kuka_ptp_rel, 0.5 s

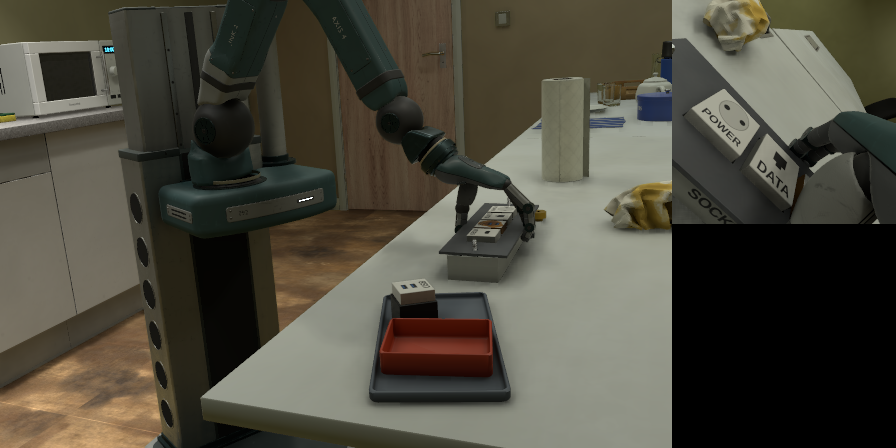R joints -24 22 130 -20 -7, 519 218 24, 20 1 -98, 85 49 18, 89, tips 14 -7 124, 21 99 125, 4 95 125. Torso joints 470. Base. Camera 1216 -566 318, -80 55 -24, 58 81 -8

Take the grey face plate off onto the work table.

PTP_REL {A1 0.02, A2 -2.31, A3 0.24, A4 1.85, A5 0.04}
GRIP(74.1)
